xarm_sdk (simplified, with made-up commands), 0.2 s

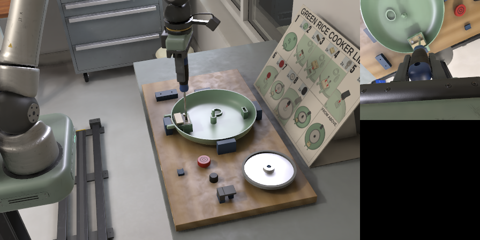R 477 8 218, -1 0 -100, -36 -93 0, 33. Camera 349 -932 778, 9 79 -60, 98 -17 -7
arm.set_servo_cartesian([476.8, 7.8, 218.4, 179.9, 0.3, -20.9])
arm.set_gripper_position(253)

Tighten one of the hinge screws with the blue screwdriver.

arm.set_servo_cartesian([477.2, 8.1, 216.4, 179.2, 0.1, -48.4])
arm.set_gripper_position(5)
